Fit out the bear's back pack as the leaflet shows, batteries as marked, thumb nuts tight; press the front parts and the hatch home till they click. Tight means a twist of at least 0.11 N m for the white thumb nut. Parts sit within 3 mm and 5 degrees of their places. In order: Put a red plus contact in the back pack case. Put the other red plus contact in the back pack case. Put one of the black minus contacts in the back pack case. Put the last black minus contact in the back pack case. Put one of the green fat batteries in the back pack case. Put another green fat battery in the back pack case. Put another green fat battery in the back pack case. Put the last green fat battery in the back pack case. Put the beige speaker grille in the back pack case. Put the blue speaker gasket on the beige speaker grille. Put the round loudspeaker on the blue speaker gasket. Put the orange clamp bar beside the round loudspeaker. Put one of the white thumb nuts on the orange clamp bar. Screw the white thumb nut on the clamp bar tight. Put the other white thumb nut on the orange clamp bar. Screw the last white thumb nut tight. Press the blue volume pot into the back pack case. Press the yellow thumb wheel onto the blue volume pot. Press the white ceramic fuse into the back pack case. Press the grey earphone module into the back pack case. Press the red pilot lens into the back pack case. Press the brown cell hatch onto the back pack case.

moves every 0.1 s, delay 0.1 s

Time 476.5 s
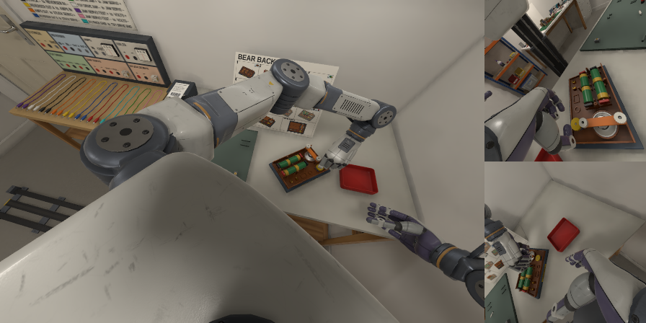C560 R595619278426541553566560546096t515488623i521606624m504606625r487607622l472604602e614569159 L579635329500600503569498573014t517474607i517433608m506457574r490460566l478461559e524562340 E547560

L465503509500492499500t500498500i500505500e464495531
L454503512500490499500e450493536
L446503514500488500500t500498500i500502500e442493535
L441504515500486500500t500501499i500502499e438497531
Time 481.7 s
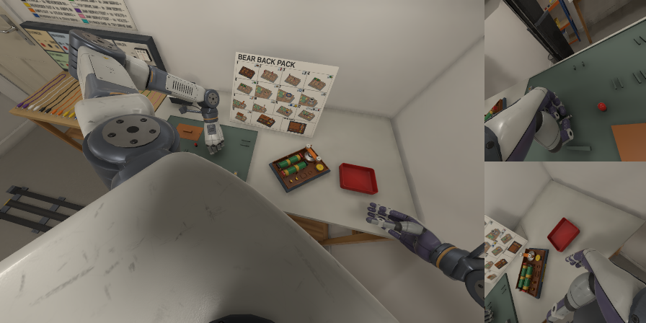C560 R595619278426541553566560546096t515488623i521606624m504606625r487607622l472604602e614569159 L466654359499600506485494599000t518464606i518441608m506457574r490460566l479461560e415551349 E547560

Li500505500
Lt500504500i500505500
Lt500501499i500501499
Lt500498498i500503498m500500499r500500499l500500499
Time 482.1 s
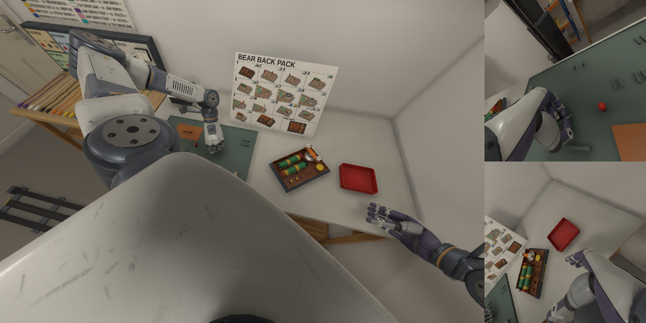C560 R595619278426541553566560546096t515488623i521606624m504606625r487607622l472604602e614569159 L466654359499600506485494599000t518465606i519446608m506457574r490460566l479461560e415551349 E547560

Lt501495498i501504498m500500497r500500497l501500497
Li501504498
Lt501495498i501505498m500500497r500500497l501500497
Lt500494497m500500497r500500497
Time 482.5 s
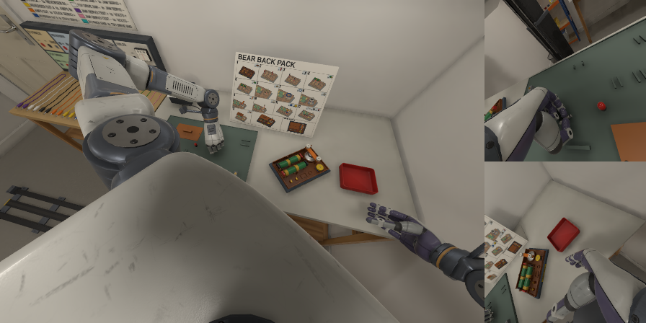C560 R595619278426541553566560546096t515488623i521606624m504606625r487607622l472604602e614569159 L466654359499600506485494599000t518464606i519447607m506457571r490460563l479461557e415551349 E547560

Lm500500497r500500497l500500498
Li501505497m500500497r500500497l500500498
Lm500500497r500500497l500499498
L500499500
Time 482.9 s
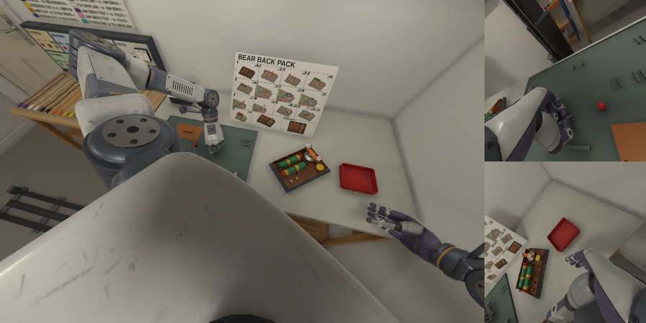C560 R595619278426541553566560546096t515488623i521606624m504606625r487607622l472604602e614569159 L466654359499600506485494599000t518463606i519447607m506456567r490460560l479461554e415551349 E547560

L500494500m500500497r500499498l500499498
L502487499
L512482494500499500500
L524481488501498500500m500499499r499499499l500499499
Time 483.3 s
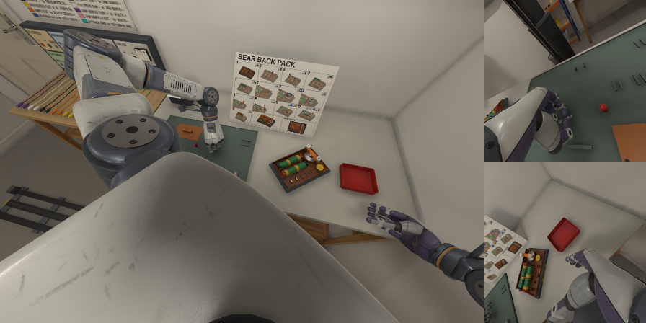C560 R595619278426541553566560546096t515488623i521606624m504606625r487607622l472604602e614569159 L466651358499600506485494599000t518463606i520447607m506456564r490459557l478459552e414551348 E547560

L539485481502496500500
L550491476502495500500
L556494472502494501500r500498499e525505517
L557495472503494501500e531505519
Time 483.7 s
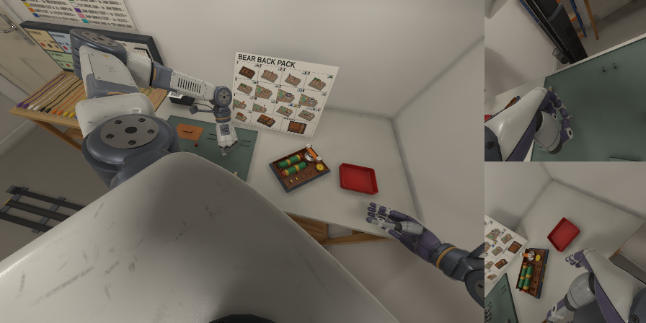C560 R595619278426541553566560546096t515488623i521606624m504606625r487607622l472604602e614569159 L483645350498600508479491597000t518463606i520447607m506455563r490458557l478458551e417551350 E547560

L558495471503494500500e537504520
L558495471503494500500e542504520
L558495471503494500500
L558495471503494500500
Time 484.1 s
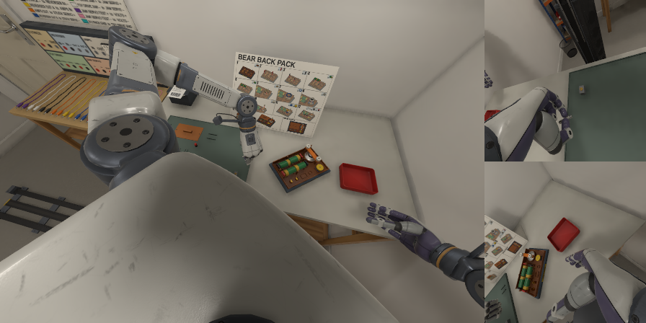C560 R595619278426541553566560546096t515488623i521606624m504606625r487607622l472604602e614569159 L507643339496599513471487595000t518463606i520447607m506455563r490457556l478458551e432553358 E547560

L559494470502494500500
L558495471502494500500
L558495471503494501500e562501507
L557496472503495501500e565500502
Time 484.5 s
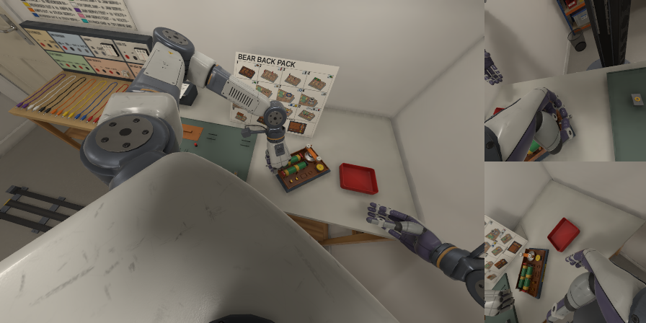C560 R595618278426541553566560546096t515488623i521606624m504606625r487607622l472604602e614569159 L531641327493599516464483592000t518463606i520447607m506455563r490457556l478458551e454556364 E547560

L552499474502495500500
L545503478502496500500
L529510485501497500500
L514515493
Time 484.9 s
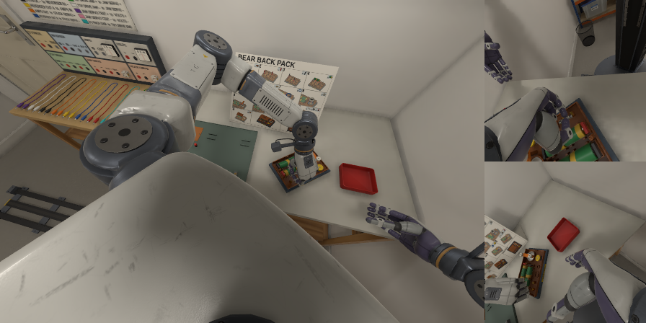C560 R595619278426541553566560546096t515488623i521606624m504606625r487607622l472604602e614569159 L551642317491598519458479589000t518463606i520447607m506455563r490457556l478458551e478557364 E547560

L504515498500499499500
L501510500
L499505500
hold
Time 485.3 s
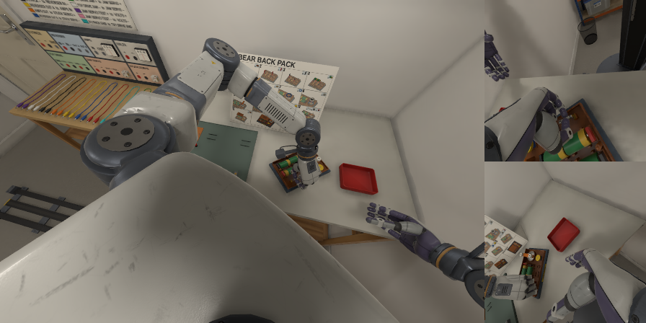C560 R595619278426541553566560546096t515488623i521606624m504606625r487607622l472604602e614569159 L553647316491598518457479588000t518463606i520447607m506455563r490457556l478458551e483561362 E547560

hold
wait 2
L500501501500498500500
L499502501500494500500
L499503501500493500500
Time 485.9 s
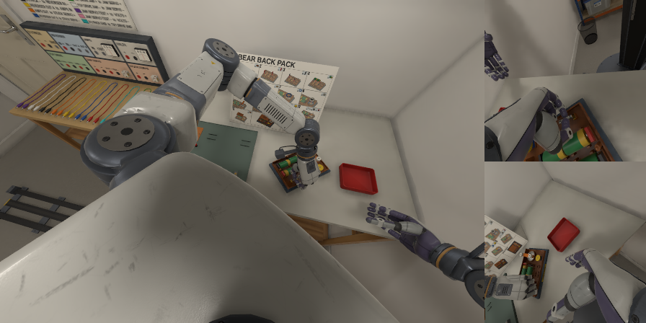C560 R595619278426541553566560546096t515488623i521606624m504606625r487607622l472604602e614569159 L553647316491598518456479588000t518463606i520447607m506455563r490457556l478458551e483561362 E547560

L499504501
L500505500e502499500
L500505500
Lt502494498
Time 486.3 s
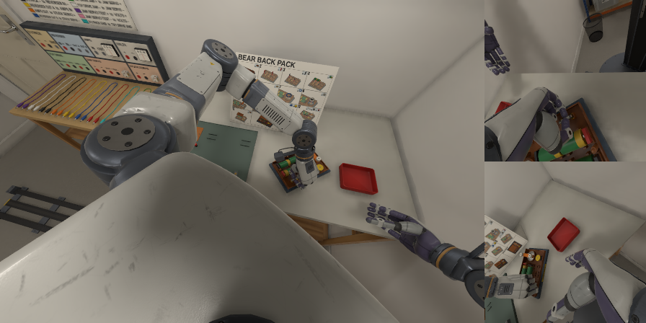C560 R595619278426541553566560546096t515488623i521606624m504606625r487607622l472604602e614569159 L553649316490598518451479585000t517463605i520447607m506455563r490457556l478458551e482561362 E547560

hold
hold
L500503500t502491496i501508495
L500504500t502487493i502512492
L500506500
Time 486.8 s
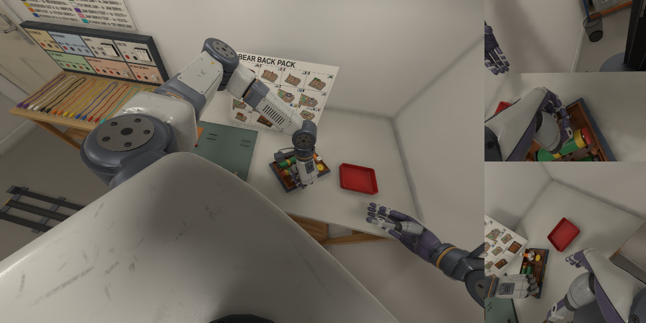C560 R595619278426541553566560546096t515488623i521606624m504606625r487607622l472604602e614569159 L553649316490598518451480585000t518463605i519447607m506455563r490457556l478458551e483561362 E547560

L500507500
L500509499
L500510500i502511493
L499512500
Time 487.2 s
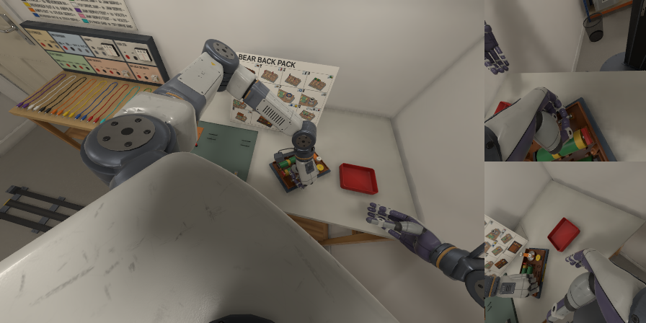C560 R595618278426541553566560546096t515488623i521606624m504606625r487607622l472604602e615569159 L553650317491598518451480585000t518463605i519448607m506455563r490457556l478458551e483562362 E547560

L499514500
L499515500
L499517501501500502500
hold
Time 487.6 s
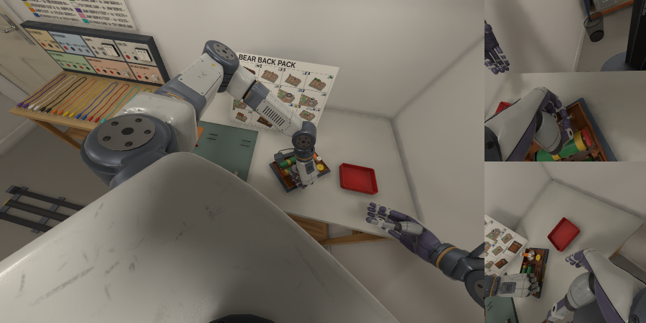C559 R595618278426541553566560546096t515488623i521606624m504606625r487607622l472604602e615569160 L554650317491598518450480585000t518464605i520450606m506455563r490457556l478458551e484562363 E547560

L498515501
L498513501
L498510501
L498508501
